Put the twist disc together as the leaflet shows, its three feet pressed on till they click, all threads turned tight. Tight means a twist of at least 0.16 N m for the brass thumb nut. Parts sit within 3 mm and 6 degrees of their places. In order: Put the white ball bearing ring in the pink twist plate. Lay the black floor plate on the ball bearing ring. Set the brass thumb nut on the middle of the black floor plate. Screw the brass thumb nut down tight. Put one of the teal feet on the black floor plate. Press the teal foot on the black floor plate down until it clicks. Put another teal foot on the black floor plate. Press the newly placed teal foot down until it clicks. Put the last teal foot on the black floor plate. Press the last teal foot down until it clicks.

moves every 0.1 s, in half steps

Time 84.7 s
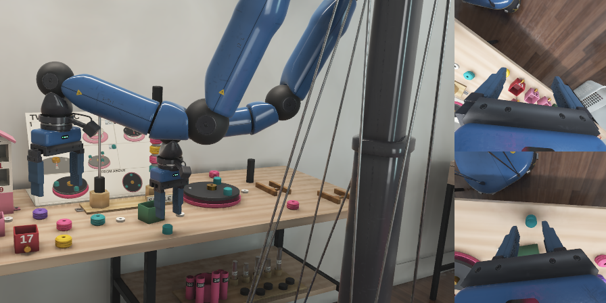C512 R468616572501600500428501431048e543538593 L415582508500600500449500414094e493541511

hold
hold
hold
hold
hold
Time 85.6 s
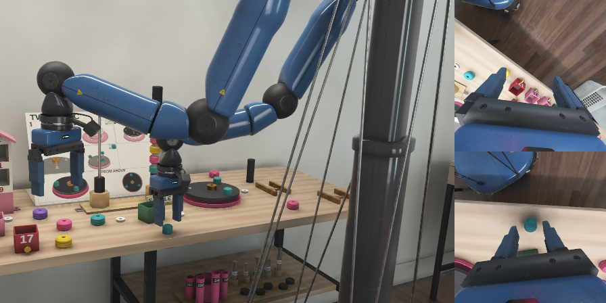C512 R468623572501600500428501431051e541537593 L415582508500600500449500414094e493541511

R500536500
R500528500500500502497
R500514500
hold
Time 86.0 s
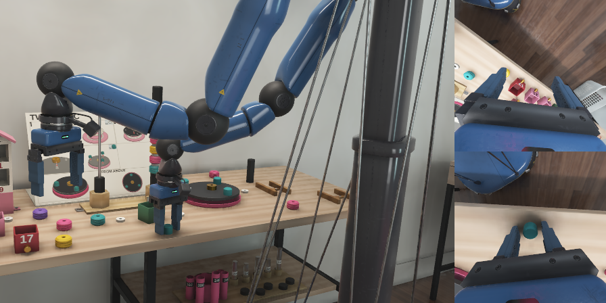C512 R468628572500600500428500431045e538536592 L415582508500600500449500414094e493541511

hold
R500498500498500500477
hold
R500500500
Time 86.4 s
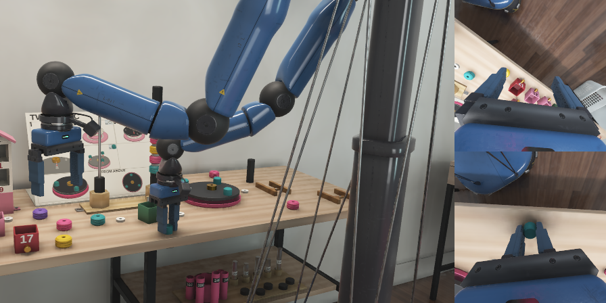C512 R468628572500600499428500431026e538536592 L415582508500600500449500414094e493541511

hold
hold
R500500500500498500494
hold
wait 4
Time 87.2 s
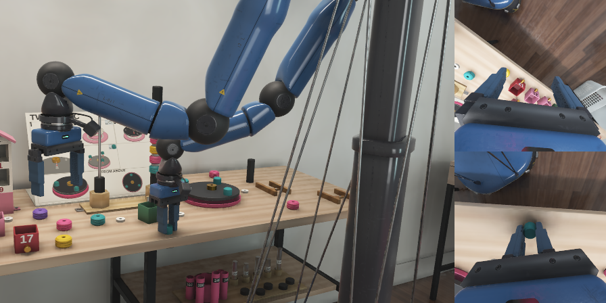C512 R468628572500600499428500430025e538536592 L415582508500600500449500414094e493541511

R498502500
hold
hold
hold
R500486500
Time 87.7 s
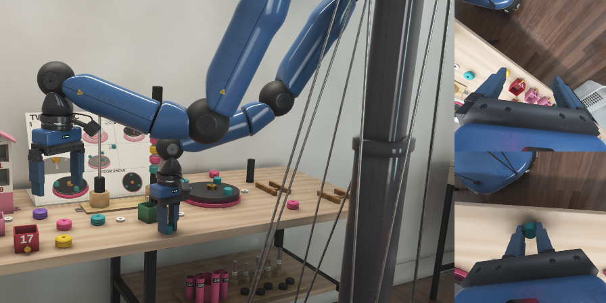C512 R468628572500600500428500430025e538536592 L415582508500600500449500414094e493541511

R500470508
R508460536
R515458569500498500500
R519464595500496500500
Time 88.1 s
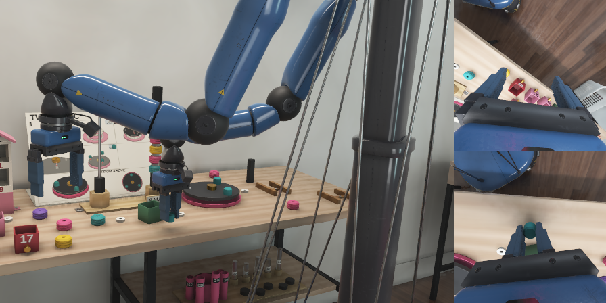C512 R469620580500600499429499430025e545540597 L415582508500600500449500414094e493541511

R521472609502494500500
R519476615502494500500
R518478617502494498500
R515478615502494498500
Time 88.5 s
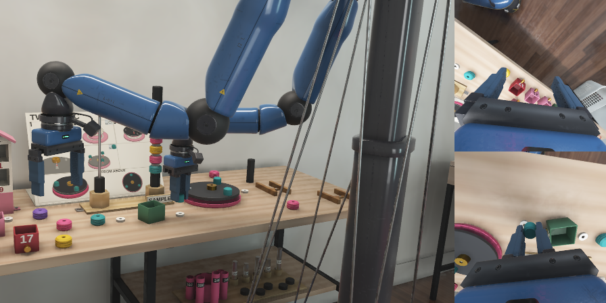C512 R474614605500600499432499427025e553543604 L415582508500600500449500414094e493541511

R513478615502494500500
R511478616502494500500
R513480615
R511480610500496500500
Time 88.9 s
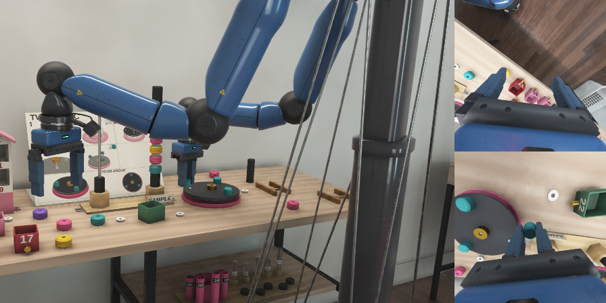C512 R477609630500600500435500424025e554543611 L415582508500600500449500414094e493541511

R511482600500494500500
R507486574
R504492544502498498500
R501498520
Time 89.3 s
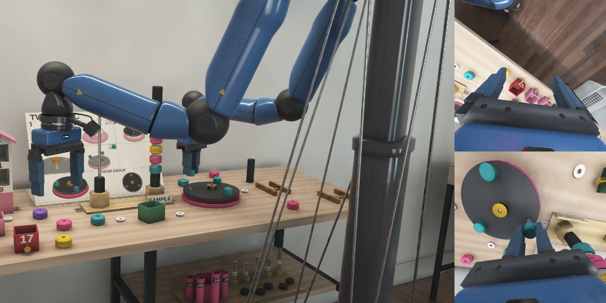C512 R478606647500600499437500422025e552542616 L415582508500600500449500414094e493541511

R500502504
R500504500
hold
hold
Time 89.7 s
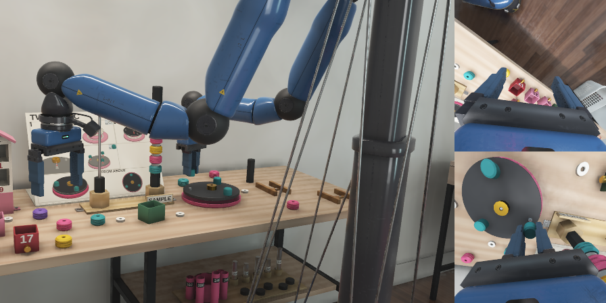C512 R478607648501600500437500422025e551541617 L415582508500600500449500414094e493541511

hold
R502514498500500502490
R502530498
R502542498
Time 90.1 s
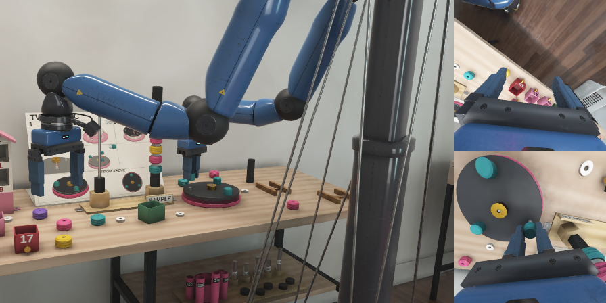C512 R478611647500600500437500422025e552541616 L415582508500600500449500414094e493541511

R500546500
R500540500
R500526500
hold
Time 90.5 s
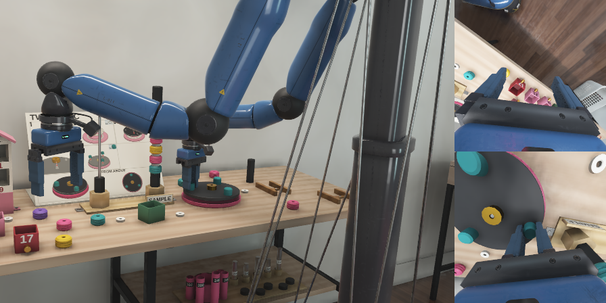C512 R478619647500600500437500422026e550541617 L415582508500600500449500414094e493541511

R500504500
R500502500
hold
R500502500500500500510
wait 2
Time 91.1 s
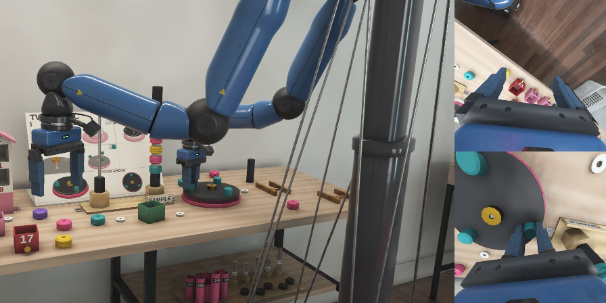C512 R478619647500600500437500422026e550541617 L415582508500600500449500414094e493541511

hold
hold
hold
R500496500
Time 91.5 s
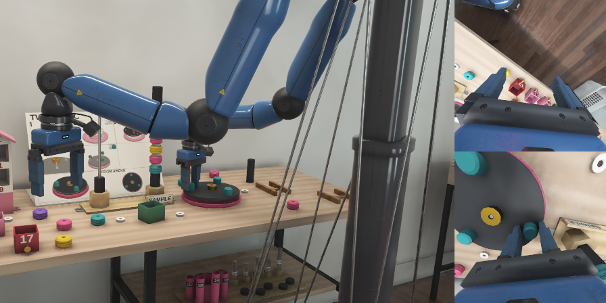C512 R478619647500600500437500422036e550541617 L415582508500600500449500414094e493541511

R500484500
R500472500
R500474500
R500482500
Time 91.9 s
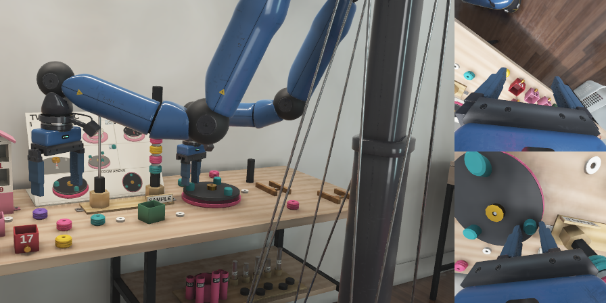C512 R478615647500600500437500422036e551541617 L415582508500600500449500414094e493541511

R500490500
hold
hold
R500500500500500500464
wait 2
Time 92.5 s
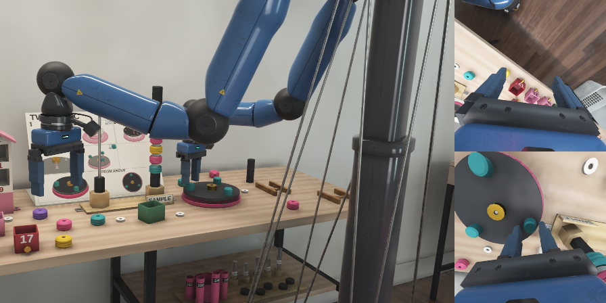C512 R478614647500600500437500422036e551541617 L415582508500600500449500414094e493541511

hold
hold
hold
hold
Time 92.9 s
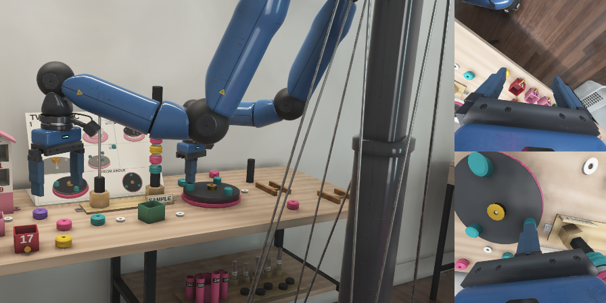C512 R478614647500600500437500422000e551541617 L415582508500600500449500414094e493541511

hold
R502502500
R502510500
R500520500
R500524500
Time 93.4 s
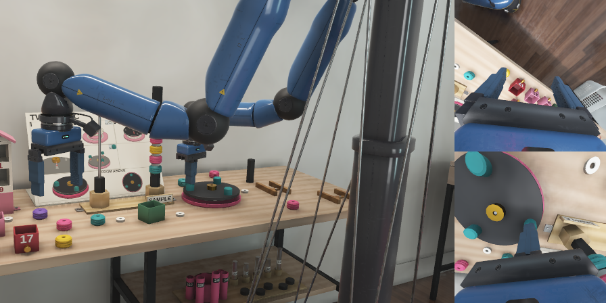C512 R478615647500600500437500422000e550541617 L415582508500600500449500414094e493541511

R502534500
R502540500
R502544500
R502548500
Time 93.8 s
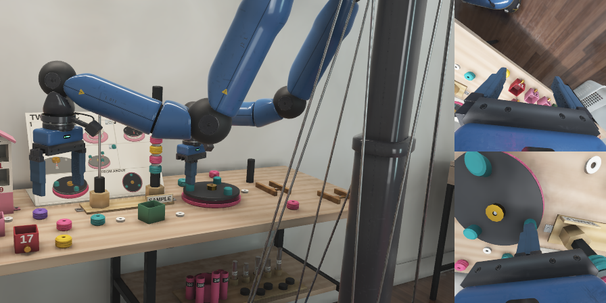C512 R478615647500600501437500422000e549540617 L416582507500600500448500414094e493541511

hold
R494506506500500498510 L492504506
R494506506500500500505
R492508504500500502500
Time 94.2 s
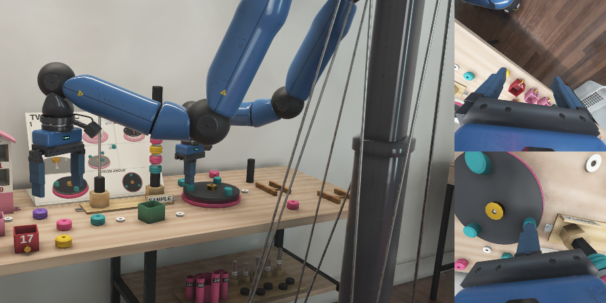C512 R477615648501600500437501422003e549541618 L415583508500600500449500414094e493541511

hold
hold
hold
R504506500
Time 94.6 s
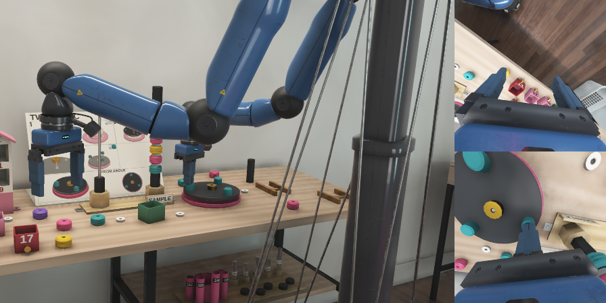C512 R477615648500600501437500422000e549540618 L415582508500600500449500414094e493541511

R502504500
R502502500
R502500500
R504494498
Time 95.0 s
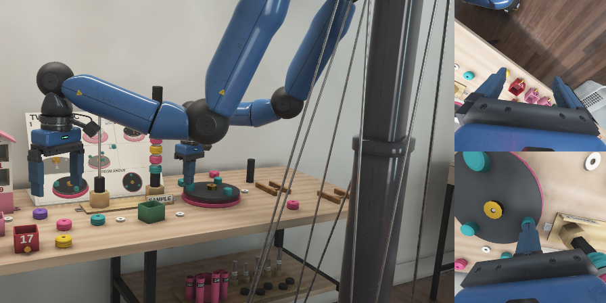C512 R477615648500600500437500422000e549540617 L415583508500600500449500414094e493541511

R510484496
R515470485500500500518
R524452463
R533438442500498500540
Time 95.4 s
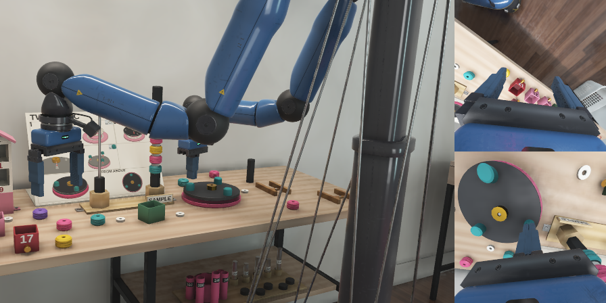C512 R480608644500600500437500422000e554543614 L415582508500600500449500414094e493541511

R539430432500500500540
R539428430498500500540
R537432434498500500540
R531442444500500498530
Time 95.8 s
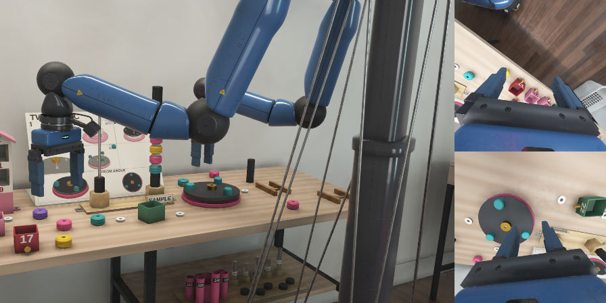C512 R489593629499600500437500422055e565546608 L415582508500600500449500414094e493541511

R520460461
R511478477
R506492490498500500500
R502498498
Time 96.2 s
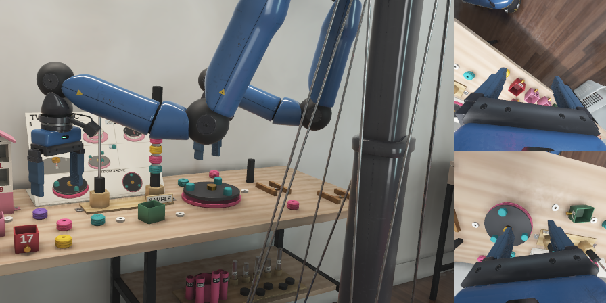C512 R492587623500600500438500422070e568546607 L415582508500600500449500414094e493541511

hold
hold
hold
hold
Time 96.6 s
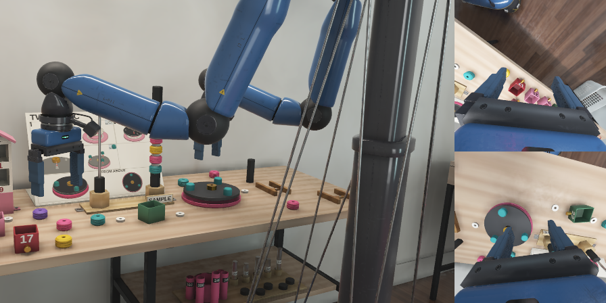C512 R492587623500600500438500422070e568546607 L415582508500600500449500414094e493541511

hold
hold
hold
hold
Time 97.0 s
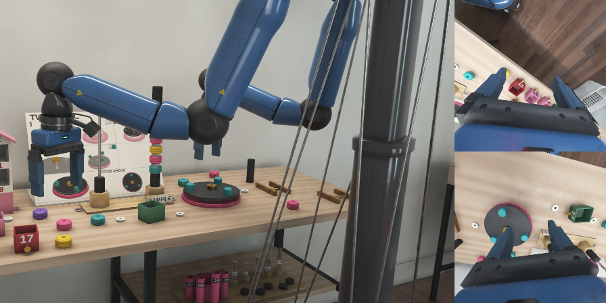C512 R492587623500600500437500422070e568546607 L415582508500600500449500414094e493541511

done
